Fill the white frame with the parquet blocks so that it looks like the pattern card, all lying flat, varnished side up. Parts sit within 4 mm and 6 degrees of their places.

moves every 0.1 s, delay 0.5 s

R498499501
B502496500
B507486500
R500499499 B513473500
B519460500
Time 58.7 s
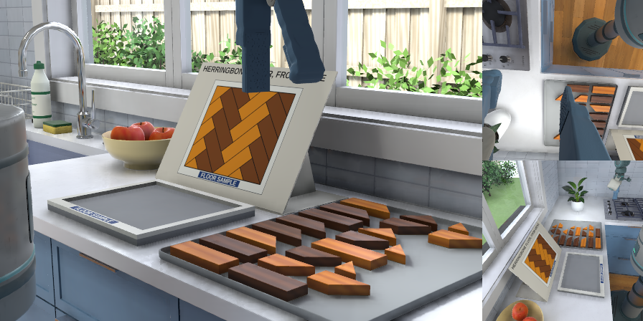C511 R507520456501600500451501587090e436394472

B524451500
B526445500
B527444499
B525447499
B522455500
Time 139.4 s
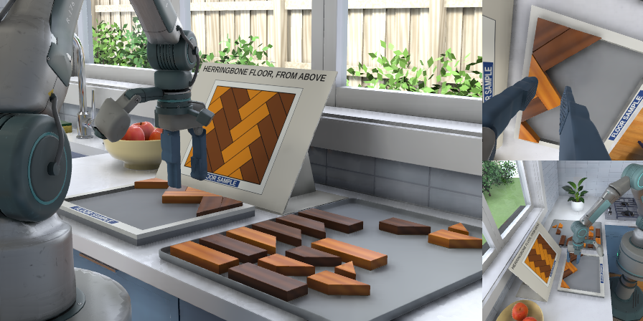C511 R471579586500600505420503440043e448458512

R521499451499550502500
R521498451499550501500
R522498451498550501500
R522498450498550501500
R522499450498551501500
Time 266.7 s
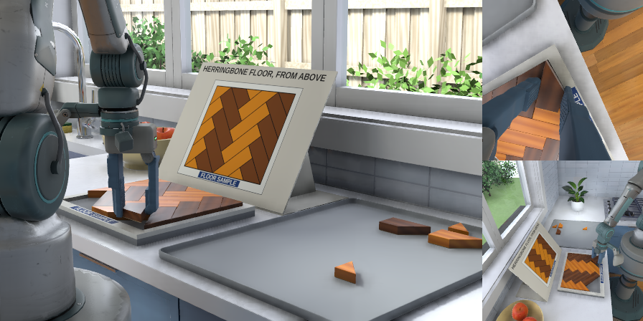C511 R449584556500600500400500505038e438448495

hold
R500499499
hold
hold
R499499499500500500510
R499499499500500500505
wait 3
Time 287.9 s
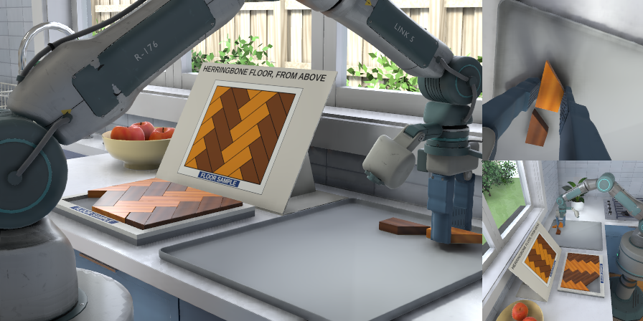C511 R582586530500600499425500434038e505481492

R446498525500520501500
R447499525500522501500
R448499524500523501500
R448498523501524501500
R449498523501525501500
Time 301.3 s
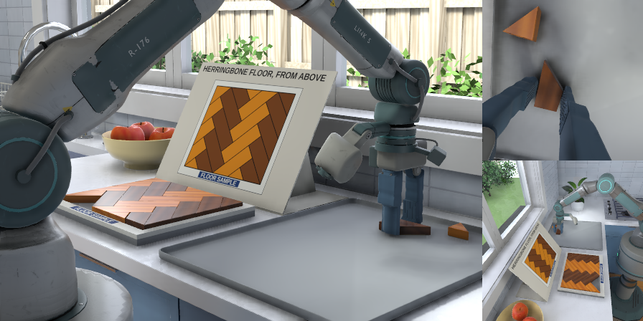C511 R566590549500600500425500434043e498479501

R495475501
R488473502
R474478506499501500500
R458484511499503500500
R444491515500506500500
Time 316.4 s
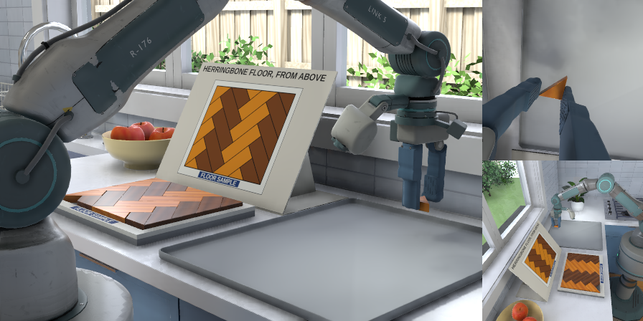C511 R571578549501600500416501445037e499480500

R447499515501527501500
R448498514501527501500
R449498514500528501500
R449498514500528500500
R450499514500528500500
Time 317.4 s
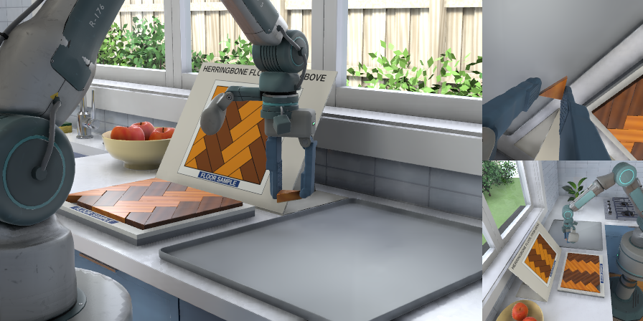C511 R516579566501600499406501534037e470461504

R450498514501526500500
R449498514501525500500
R448499514501525501500
R447499515500524501500
R446499515500522500500
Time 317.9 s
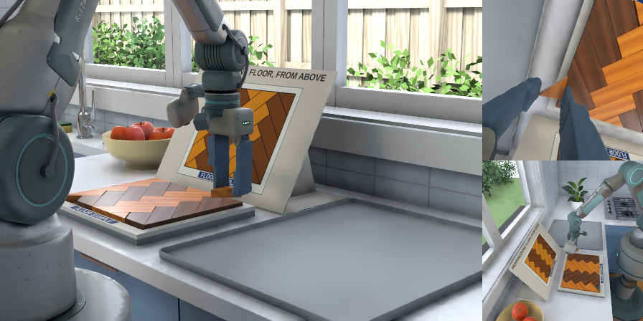C511 R490579574500600499433501574037e458457506

R444498515500521500500
R443498516501520500500
R443498516501518501500
R442499517500515501500
R445500516500511501500
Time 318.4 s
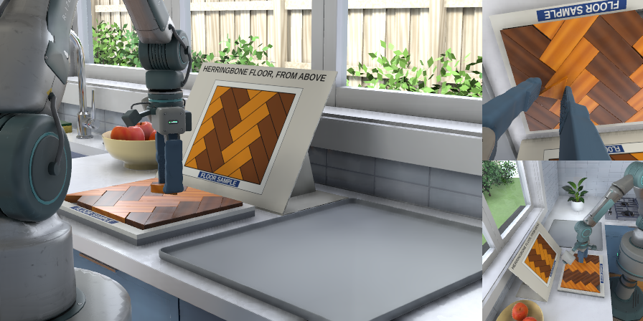C511 R464578583500600500472500596037e446456509

R451502513500506500500
R463503509
R476504506501499501500
R487505503
R495504501
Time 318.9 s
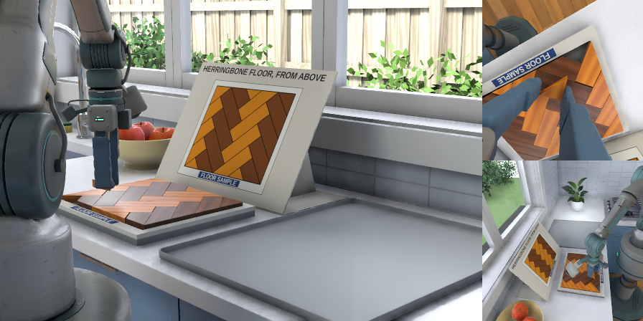C511 R434578592500600499504501600037e434458514

R498502500500499500500
hold
hold
hold
hold
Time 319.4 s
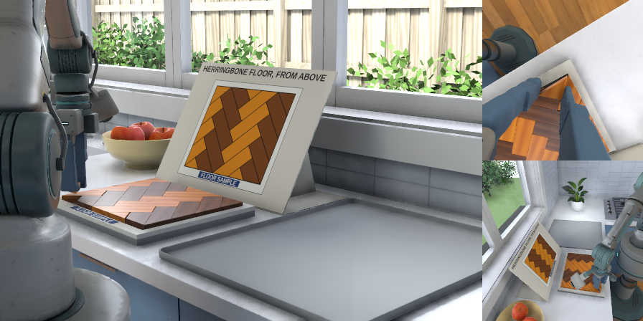C511 R420581596500600500506500600037e426462518

R500498498
hold
R501498497
R500499498
hold
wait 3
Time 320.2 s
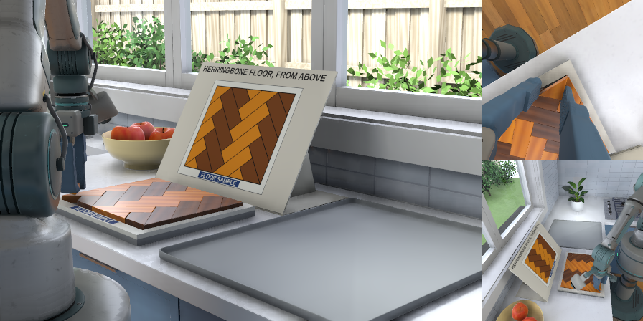C511 R420581596500600500505500600037e426462519

hold
R501501498501501500500
R501504497
R501504497501501501500
R500503499
R501502500
R501500500
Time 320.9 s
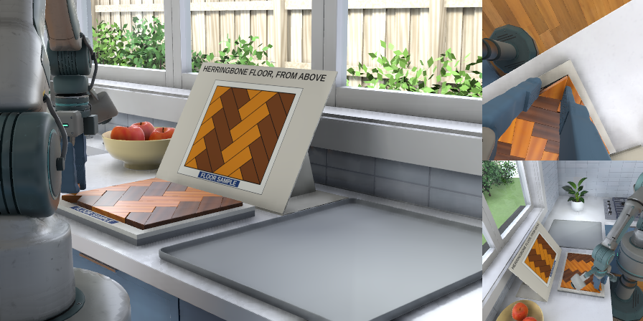C511 R420582596500600500505500600037e426462519

R501499500
hold
hold
hold
hold
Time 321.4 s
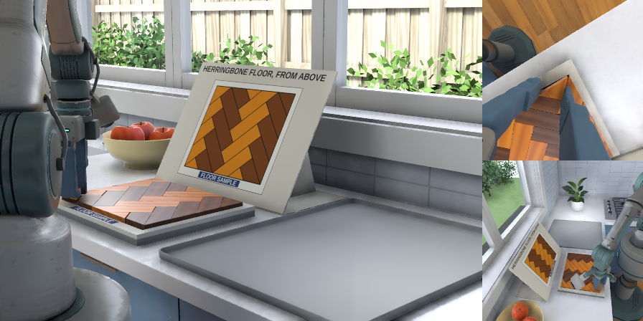C511 R420584596499600501506499600037e427463519

hold
hold
R500498498500500499510
R500498498500500499506
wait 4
R500499499
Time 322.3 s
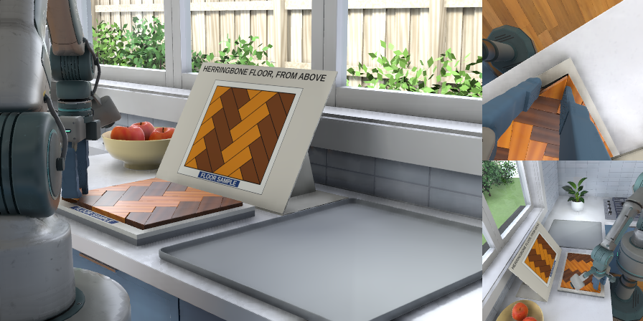C511 R421584596500600501506499600037e427463520

R500499500
hold
R499497500
hold
hold
hold
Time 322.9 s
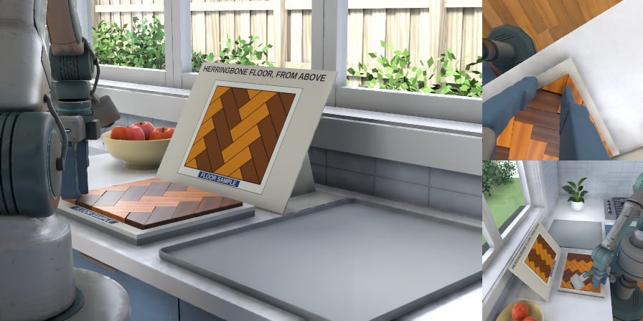C511 R421584596500600501506499600044e426463520

R500486499501500500526
R501472498
R503455497
R505446496500501500500
R510440495499502500500
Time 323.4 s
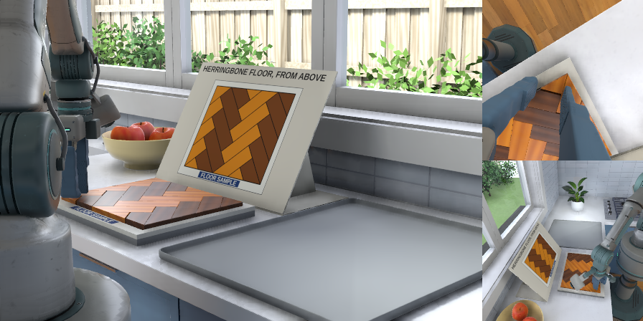C511 R421584596500600501506499600044e426463520

R517442491499504500500
R531456484500507500500
R545472477500509500500
R554488472499511500500
R557495471499513500500
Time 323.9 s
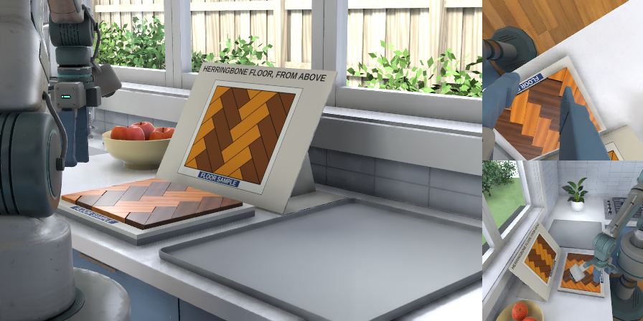C511 R423562595500600501508499600070e428455509

R558499470499514500500
R558499470499514499500
R558500470499515499500
R558500470499515499500
R559500470499515499500
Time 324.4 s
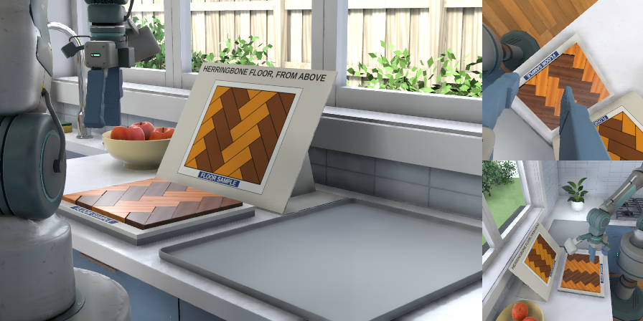C511 R443549586499600501522499598070e434449499

R559499470500515499500
R559500471500515499500
R557500471499515499500
R551501474499513498500
R542502478499510498500
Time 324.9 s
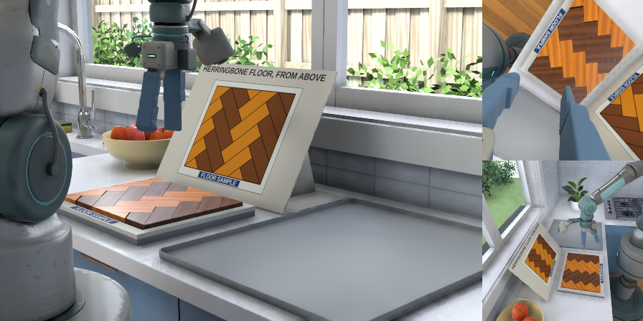C511 R472549571499600501546500589070e443446490

R529502485499507499500
R519503490499505499500
R510503495
R504503496500501499500
hold
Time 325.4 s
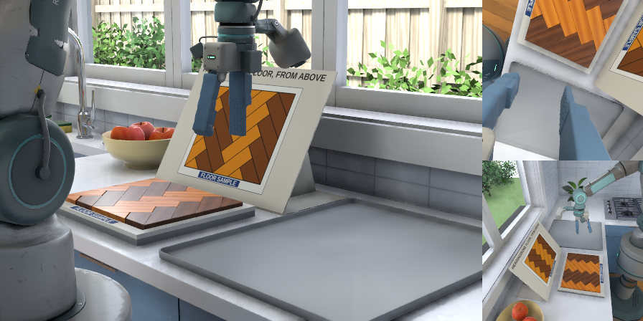C511 R501549558499600501567500574070e452446486

hold
hold
R487500500500498500474
R472503500500496500500
R456509500500494500500
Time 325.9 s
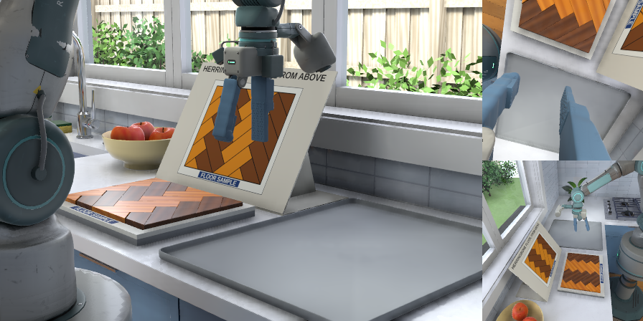C511 R508551554500600500572500570070e455447486

R447517501500493500500
R443526501500492500500
R443532501500491500500
R443537501501491501500
R445538501501491501500
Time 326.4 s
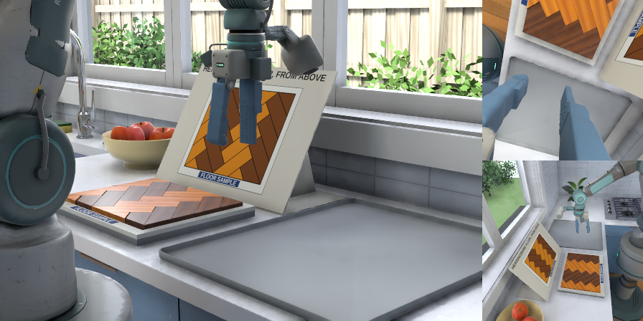C511 R498553555500600500568500573044e451446485

R453534500500491501500
R461528500500492501500
R473520500500494501500
R483513499501496501500
R492507499
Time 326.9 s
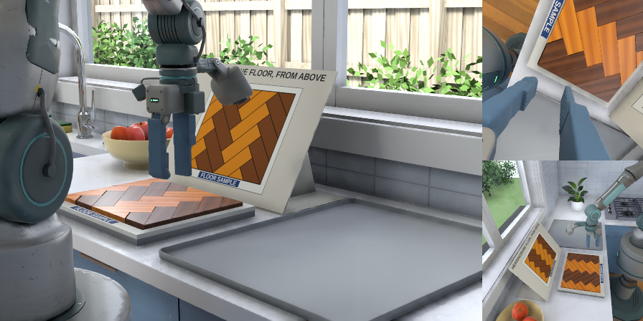C511 R469570556501600500556500583044e444446488

R496504499
hold
hold
hold
hold
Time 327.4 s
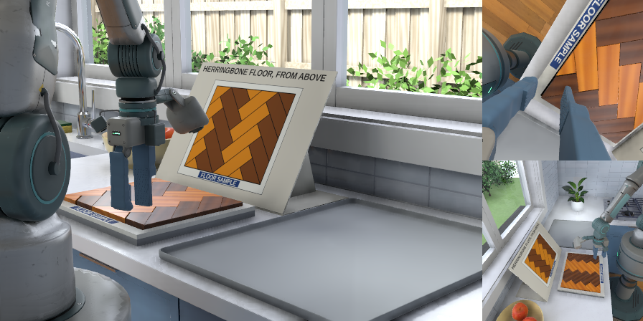C511 R457580557500600500548500588044e441447493

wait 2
R500505498501500500500
R500511498502500499500
R500511498
R499506498
R498502497
R496501495
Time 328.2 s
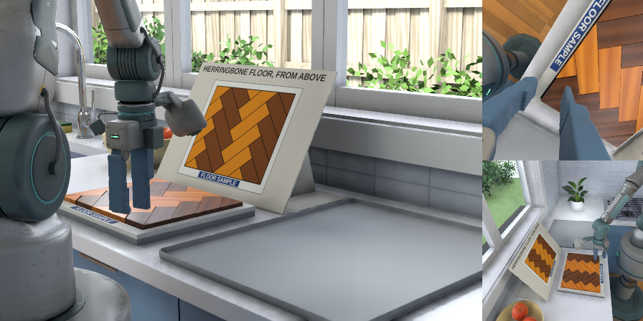C511 R456581557500600500548500588044e441447494

R495501493
R495500493
R496494495
R497488496
R499488498
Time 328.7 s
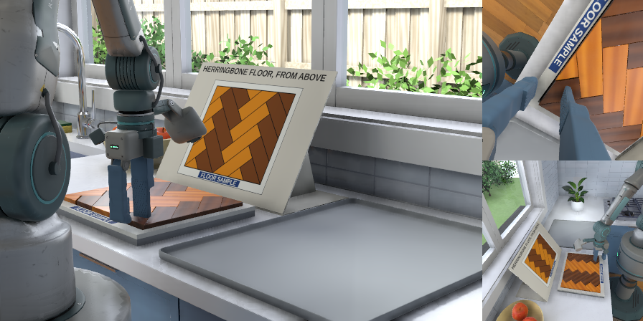C511 R456585556501600502548498588044e441448496

hold
hold
hold
hold
hold
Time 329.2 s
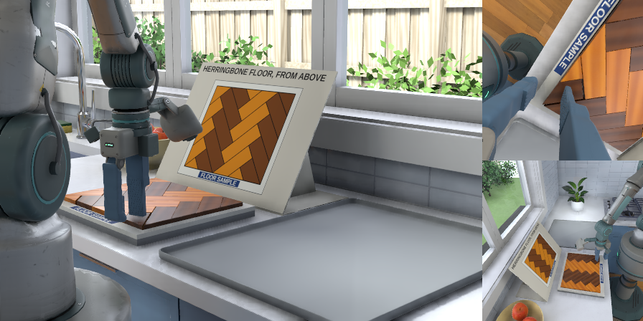C511 R455583555501600502548498588044e440447493

hold
R500487499500500500526
R500474499
R502459498500501500500
R505450497500502500500
R511444497500503500500
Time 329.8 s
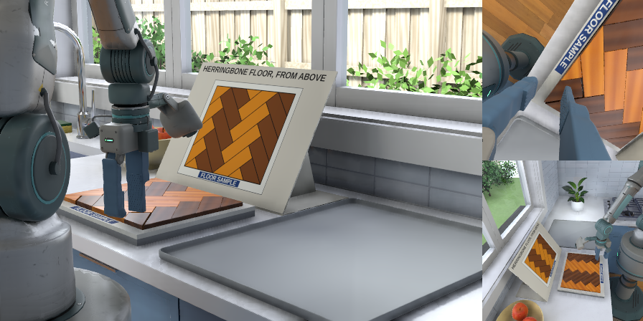C511 R455582554501600502548498588044e440447492

R517445494499505500500
R530457490499509501500
R541472486499512501500
R545487485499513500500
R540497486499512499500
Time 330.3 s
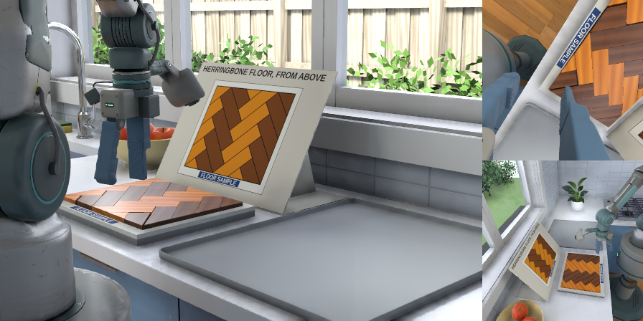C511 R456564554501600502549498587070e438443482

R529503489499509499500
R518504492499505499500
R509503496499503499500
R504502497
hold
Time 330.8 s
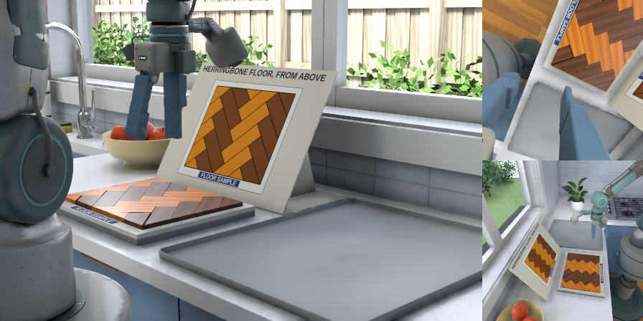C511 R474548549499600501564499577070e439441471

hold
hold
R500499499
hold
hold
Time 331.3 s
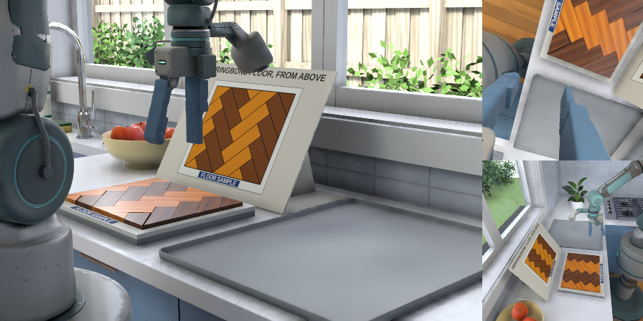C511 R481550546500600500570500572070e441441473

hold
hold
hold
hold
hold
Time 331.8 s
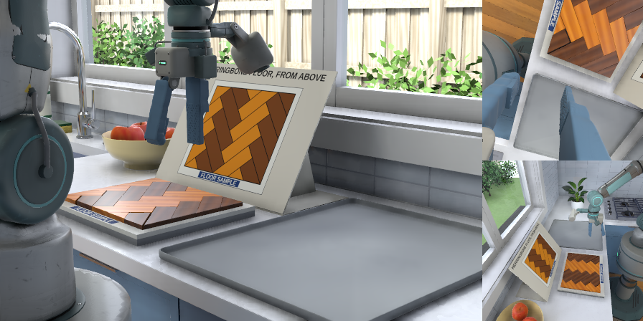C511 R481551546500600500570500572070e441441473

hold
hold
hold
hold
hold
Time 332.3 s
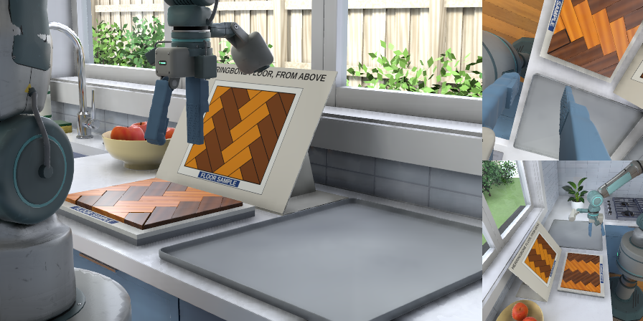C511 R481551546500600500570500572070e441441473

done
